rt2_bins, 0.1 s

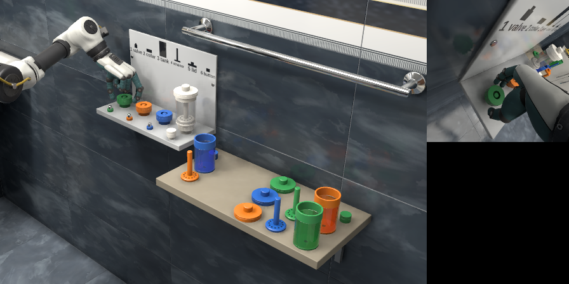R 590 -307 90, 0 0 -100, 26 -97 0, 54, tips 12 12 124, 25 80 125, 6 83 125, -10 43 58, -22 42 52. Base. Camera -701 -1249 760, 79 39 -46, 45 -89 2

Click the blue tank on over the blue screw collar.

0 128 128 129 128 128 128 103 128 126 128 128 130 128 128 130 128 128 128 129 128 127 129 128 128 128
